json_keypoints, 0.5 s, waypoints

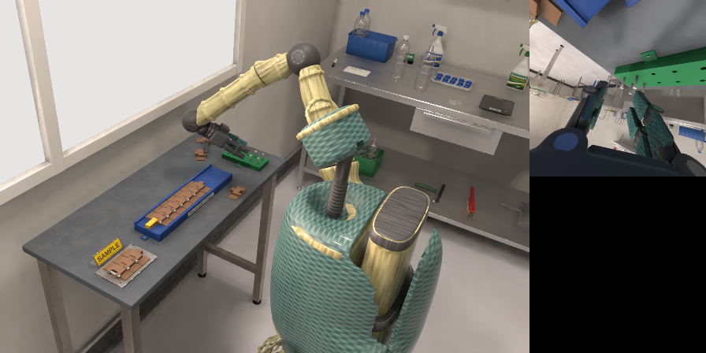R 586 -380 103, -62 -55 -56, 67 -74 -1, 44. Base. Camera -268 1087 1100, 38 -75 -55, -86 -50 9
{"arm": {"points": [660.8, -314.2, 170.1, 565.0, -356.7, 103.6, 607.6, -404.0, 102.9]}, "base": [0.0, 0.0, 0.000]}

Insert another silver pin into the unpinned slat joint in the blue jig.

{"arm": {"points": [675.5, -375.5, 147.1, 562.4, -406.1, 106.0, 595.1, -460.8, 106.2]}}
